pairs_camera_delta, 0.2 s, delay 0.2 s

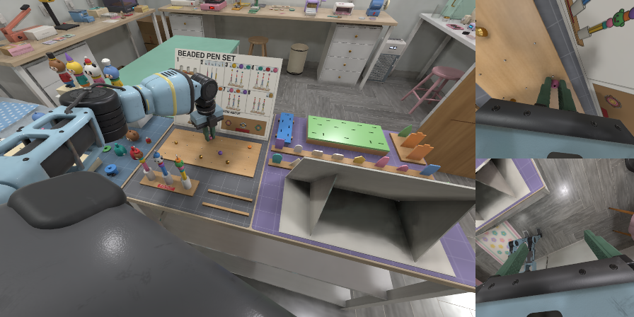R 542 164 72, 0 67 74, 87 37 -33, 110. L -111 -88 751, -1 68 74, 81 -43 40, 15. Base. Head 30 48. Camera 515, 0 -67 -74

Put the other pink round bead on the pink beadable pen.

L: position x=-3 y=-15 z=-20 rotation rx=+0.0 ry=-0.1 rz=-0.1 grip=-3 | base forward=+0 left=+0 turn_left=+0.0 | head pan=-0.1 tilt=+0.0
